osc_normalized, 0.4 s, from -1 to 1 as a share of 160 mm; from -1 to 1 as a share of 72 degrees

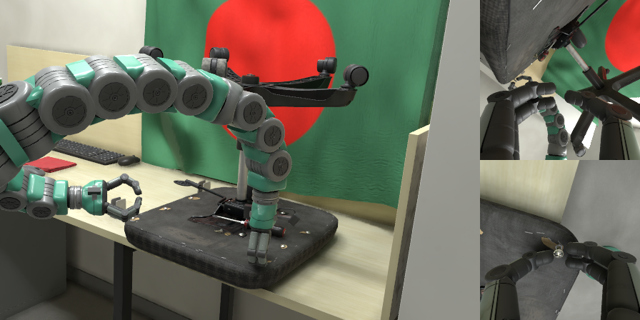R 650 -581 71, 0 -1 -100, -99 -16 0, 15, tips 0 -17 130, 12 16 130, -12 14 131. L 681 -235 152, 58 -82 1, 58 42 70, 11, tips 0 15 130, 12 -13 131, -12 -14 131. Camera -406 -931 591, 90 36 -25, 39 -92 7

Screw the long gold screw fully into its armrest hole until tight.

[-0.016, -0.019, 0.003, 0.001, 0.005, 0.681, 0.76, 0.000, 0.010, -0.001, 0.000, -0.006, 0.000, 0.000, 0.000, 0.000, 0.001, 0.002, 0.000, 0.000, 0.000, 0.000, 0.83, 0.000, 0.000, 0.000, 0.000, 0.000, 0.000, 0.000, 0.000, 0.000]
